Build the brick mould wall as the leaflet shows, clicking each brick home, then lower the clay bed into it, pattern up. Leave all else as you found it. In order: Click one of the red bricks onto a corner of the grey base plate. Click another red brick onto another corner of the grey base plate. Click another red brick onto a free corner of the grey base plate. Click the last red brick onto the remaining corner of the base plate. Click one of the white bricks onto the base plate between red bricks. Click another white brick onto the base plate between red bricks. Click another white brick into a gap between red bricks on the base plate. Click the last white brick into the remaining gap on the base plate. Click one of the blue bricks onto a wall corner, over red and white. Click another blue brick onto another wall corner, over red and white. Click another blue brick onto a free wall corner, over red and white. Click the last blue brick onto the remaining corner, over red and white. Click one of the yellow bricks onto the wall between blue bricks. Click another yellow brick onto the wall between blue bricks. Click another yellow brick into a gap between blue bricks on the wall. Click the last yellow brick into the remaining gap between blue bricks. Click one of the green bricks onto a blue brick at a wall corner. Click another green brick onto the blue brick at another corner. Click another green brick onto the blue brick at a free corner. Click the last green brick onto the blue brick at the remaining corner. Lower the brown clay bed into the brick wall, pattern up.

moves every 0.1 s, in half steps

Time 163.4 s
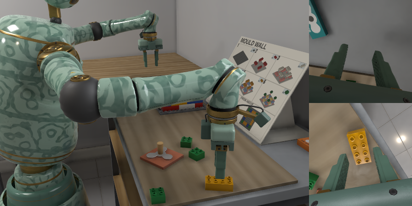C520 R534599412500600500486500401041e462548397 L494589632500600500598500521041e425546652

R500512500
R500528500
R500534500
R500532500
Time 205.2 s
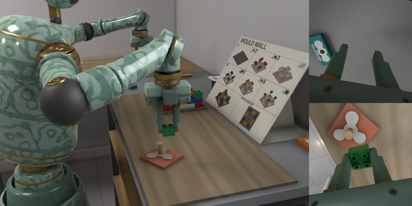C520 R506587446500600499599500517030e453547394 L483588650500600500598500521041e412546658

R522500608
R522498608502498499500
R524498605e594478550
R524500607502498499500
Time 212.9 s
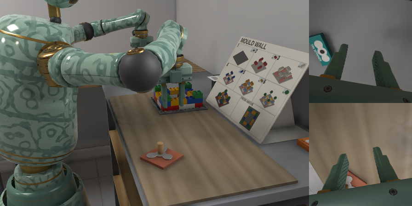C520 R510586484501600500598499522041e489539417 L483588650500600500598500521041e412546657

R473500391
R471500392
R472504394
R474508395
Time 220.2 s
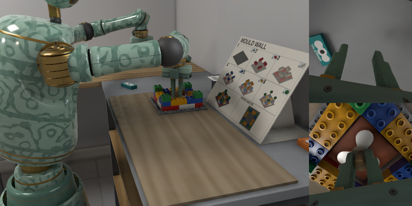C520 R518603558499600500593501463017e508543486 L483588650500600500598500521041e412546657

R499502498500500500524
hold
hold
hold
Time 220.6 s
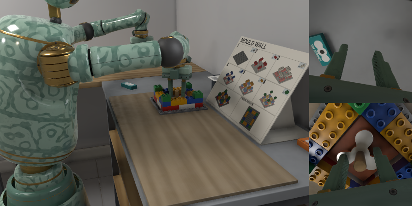C520 R518603558499600500593501463041e508543485 L483588650500600500598500521041e412546657

R498494501
R498478501
R499458498
R499432496
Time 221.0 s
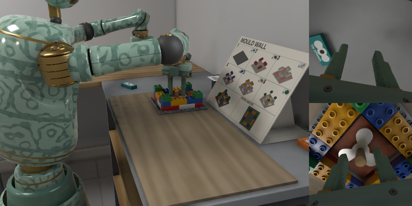C520 R518599558499600500593501464041e508540485 L483588650500600500598500521041e412546657

R498412492
R498400484
R497396472
R496404453500500500500
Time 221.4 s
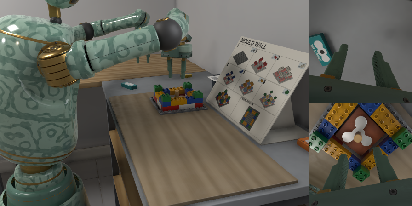C520 R518579554499600500593501463041e506528482 L483588650500600500598500521041e412546657

R495416435
R494446415500500500500
R492474401500500500500
R492496399
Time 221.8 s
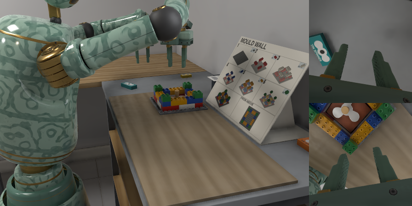C520 R517567537500600500593500463041e505520465 L483588650500600500598500521041e412546657

R492506407
R494516431
R496520455
R498516478
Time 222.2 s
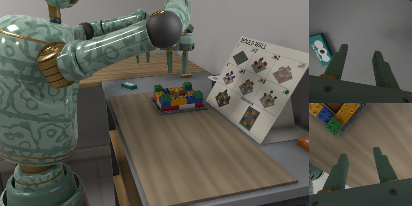C520 R517569522500600500593500464041e504523451 L483588650500600500598500521041e412546657

hold
hold
hold
hold
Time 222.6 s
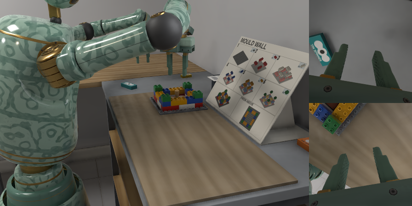C520 R517570521500600500593500464041e504523450 L483588650500600500598500521041e412546657

hold
hold
hold
hold
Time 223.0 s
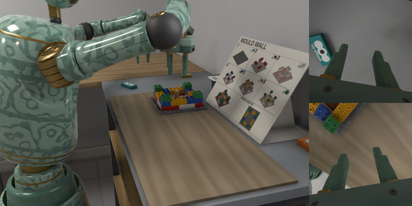C520 R517570521500600500593500463041e504523450 L483588650500600500598500521041e412546657

hold
hold
hold
hold
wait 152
done
